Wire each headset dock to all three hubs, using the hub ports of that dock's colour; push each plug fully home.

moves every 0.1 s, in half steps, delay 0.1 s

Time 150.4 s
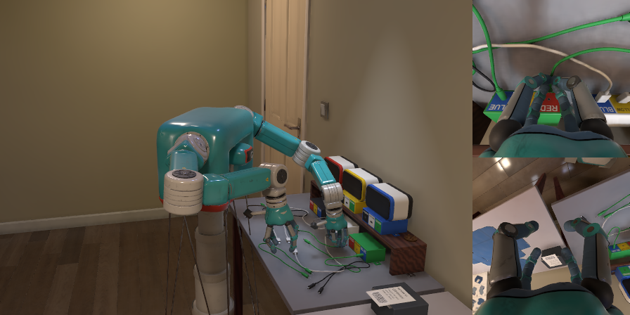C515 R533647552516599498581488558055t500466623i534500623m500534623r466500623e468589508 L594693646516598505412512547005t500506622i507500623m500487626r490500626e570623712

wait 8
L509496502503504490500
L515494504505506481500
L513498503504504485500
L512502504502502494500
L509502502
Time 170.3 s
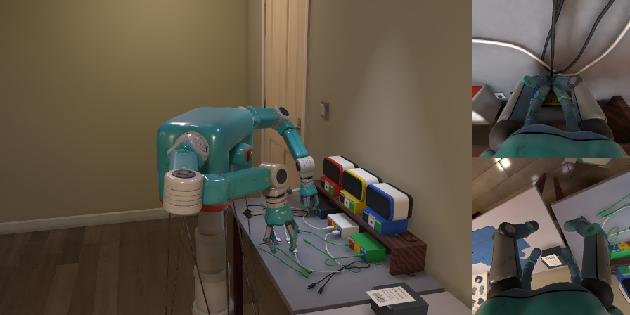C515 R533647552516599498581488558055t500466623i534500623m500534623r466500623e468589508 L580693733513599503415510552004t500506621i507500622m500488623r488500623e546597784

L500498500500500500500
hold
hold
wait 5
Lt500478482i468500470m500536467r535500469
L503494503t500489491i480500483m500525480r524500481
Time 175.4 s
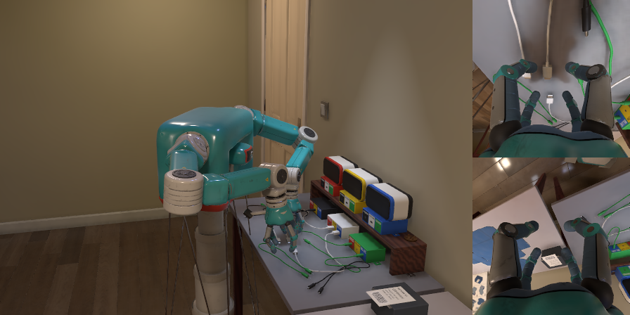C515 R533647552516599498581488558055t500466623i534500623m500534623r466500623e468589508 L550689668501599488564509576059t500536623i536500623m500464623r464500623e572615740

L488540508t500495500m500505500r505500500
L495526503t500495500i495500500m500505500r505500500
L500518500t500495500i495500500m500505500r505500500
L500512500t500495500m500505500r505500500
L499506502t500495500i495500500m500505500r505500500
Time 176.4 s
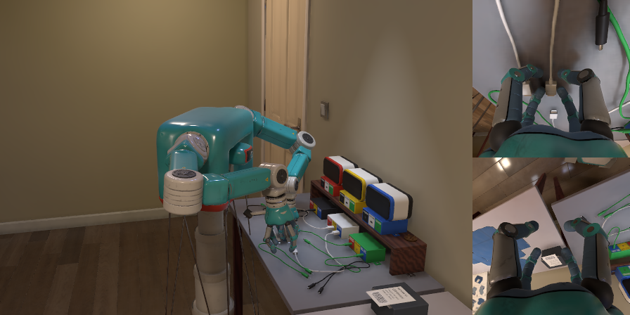C515 R533647552516599498581488558055t500466623i534500623m500534623r466500623e468589508 L549697669501599488565508575030t500521623i524500623m500478623r478500624e570620740

L498506499t500496501i496500501m500503500r501500500
Lt500496500i496500500m500500499
Lt500495500i496500500
Lt500495500i496500500
Lt500496500i496500500
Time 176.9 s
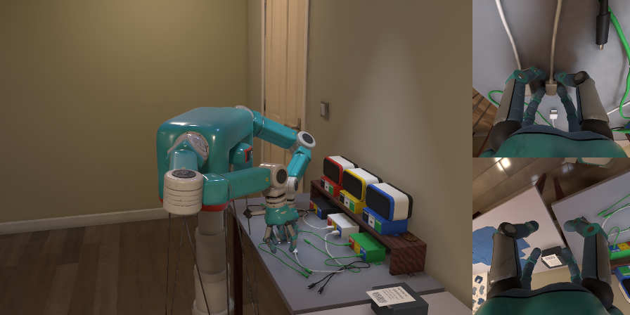C515 R533647552516599498581488558055t500466623i534500623m500534623r466500623e468589508 L549697669501599488565508575022t500513623i518500622m500478623r479500624e569620740

Lt500496500
Lt500496501i497500501m500499501
Li497500501
Lt500502500i497500500
L498504499i496500501
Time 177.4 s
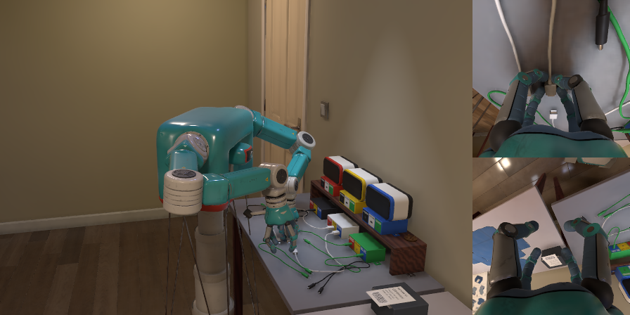C515 R533647552516599498581488558055t500466623i534500623m500534623r466500623e468589508 L549697669501599488565508575020t500509623i514500623m500476624r479500624e570620740

Li496500500m500501499
L500502500500500500500
Lt500496498i494500497m500510496r510500496
Lt500485492i480500487m500524488r525500487
Lt500477484i469500475m500535477r536500475
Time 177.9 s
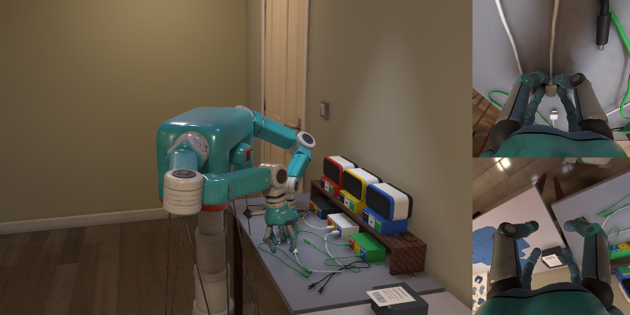C515 R533647552516599498581488558055t500466623i534500623m500534623r466500623e468589508 L549697669501599488566508575016t500509621i510500622m500480622r481500623e569620740

Lt500477482i468500471m500536474r536500472e503496497
L499498502t500478483i469500472r536500472
hold
Li470500473
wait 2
L500492500
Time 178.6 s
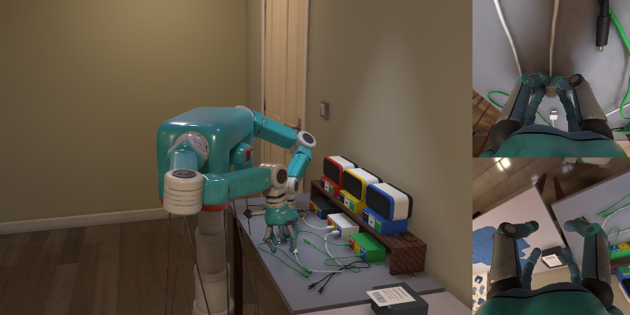C515 R533647552516599498581488558055t500466623i534500623m500534623r466500623e468589508 L549697669501599488565508575014t500508621i508500620m500481622r482500622e570619740

L500484500
L498472499
L498464499
L500472500
hold
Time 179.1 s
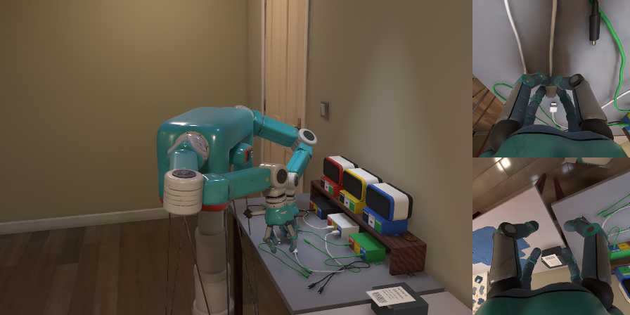C515 R533647552516599498581488558055t500466623i534500623m500534623r466500623e468589508 L549691669501599488566508575014t500508621i508500620m500481622r482500622e571616740

hold
L497498500
L499494502500498500500
L503476505500486500500
L511458509503470500500
L522462518504454501500
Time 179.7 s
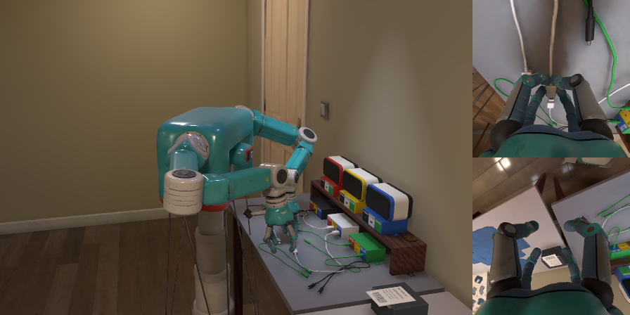C515 R533647552516599498581488558055t500466623i534500623m500534623r466500623e468589508 L550687670502599489557507582014t500508621i508500620m500481622r482500622e571614742

L531476522504444501500
L533490527503440500500
L531494525504440498500
L529496524503440497500
L528496523503438497500
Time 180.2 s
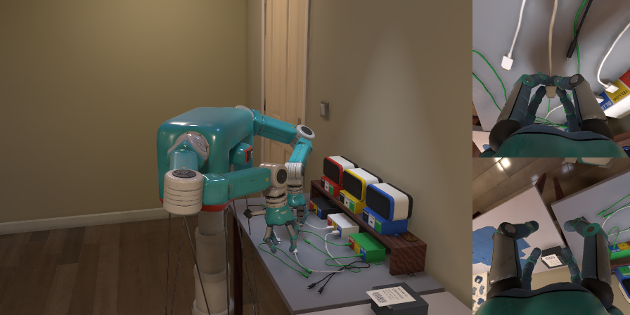C515 R533647552516599498581488558055t500466623i534500623m500534623r466500623e468589508 L559684677507600495505504600014t500507621i508500620m500481622r482500622e569614749

L527496524501438496500
L526496521501440496500
L526498521499440494500
L526498521499440494500e491504514
L528498523499440494500e493502512
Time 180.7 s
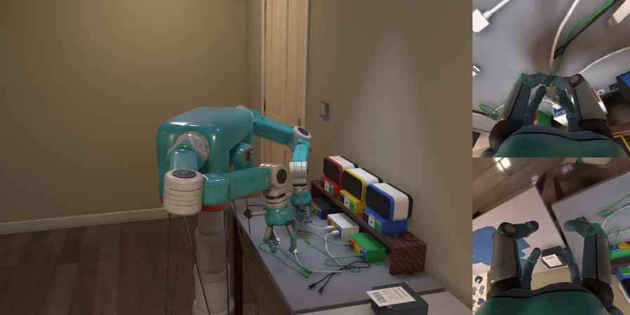C515 R533647552516599498581488558055t500466623i534500623m500534623r466500623e468589508 L566684683512599501450505586014t500507621i508500620m500481622r482500622e566616753

L529500524498440493500
L532504524498440490500
L535506526498440490500
L540518527498450493500
L544532525498462493500
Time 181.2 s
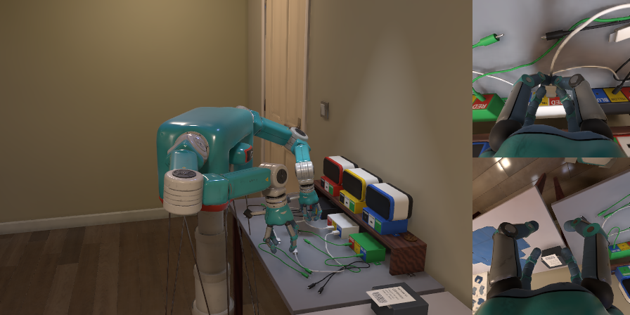C515 R533647552516599498581488558055t500466623i534500623m500534623r466500623e468589508 L576686690516598507413511548013t500507621i508500620m500481622r482500622e563619757

L539538519498478496500
L526536509
L513522503
hold
hold
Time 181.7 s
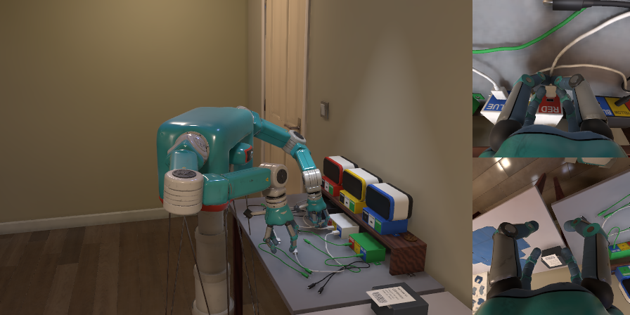C515 R533647552516599498581488558055t500466623i534500623m500534623r466500623e468589508 L583694693517598508409512539013t500507621i508500620m500481622r482500622e561621757

hold
hold
L508496506498502499500
L515496510
L516498508498502499500
L512502504
